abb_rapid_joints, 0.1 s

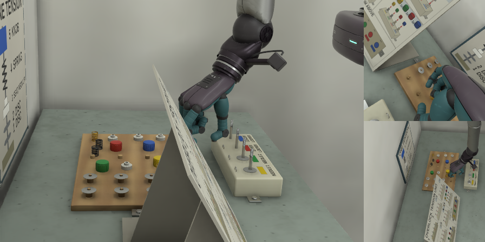R joints -11 53 -2 127 -25 -37 3, 424 119 76, -1 0 -100, 84 54 0, 21, tips 16 22 107, 17 72 108, 6 43 74, -10 40 66, -21 39 59. Torso joints 841. Base. Camera 511 1062 423, -4 -95 -30, -100 3 5
MoveAbsJ [-10.9,53.1,-1.9,126.9,-25.3,-37.4,2.6], vmax, fine, tool0;
g_MoveTo 20.6;
Set_thumb [16.5,22.1,106.7];
Set_index [16.6,72.2,107.6];
Set_middle [6.3,43.3,73.7];
Set_ring [-9.9,40.4,66.0];
Set_little [-21.3,39.0,59.2];
Set_torso [840.6];
Set_base [0.0,0.0,0.0];

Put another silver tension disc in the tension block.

MoveAbsJ [-14.8,55.9,-0.4,117.2,-20.6,-30.7,4.4], vmax, fine, tool0;
g_MoveTo 20.9;
Set_index [16.5,71.9,108.0];
Set_middle [6.3,43.3,73.8];
Set_ring [-10.0,40.6,66.2];
Set_little [-21.0,39.0,59.2];
Set_base [0.0,-0.1,0.0];
